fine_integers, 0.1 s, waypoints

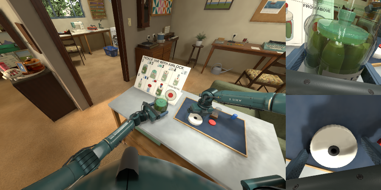R 446 -401 827, -1 1 -100, -16 -99 -1, 110. L 535 -185 860, 43 -90 -7, -90 -44 0, 96. Base. Camera 113 -9 1369, 74 -8 -67, -11 -99 0
44624,-40055,82678,-31201,2457,141,11000,53466,-18542,86000,15997,-10047,14854,9569,0,0,0

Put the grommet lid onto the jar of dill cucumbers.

44596,-40059,82287,-31222,2369,88,11000,53439,-18583,85999,16002,-10076,14823,8700,-2,28,-3
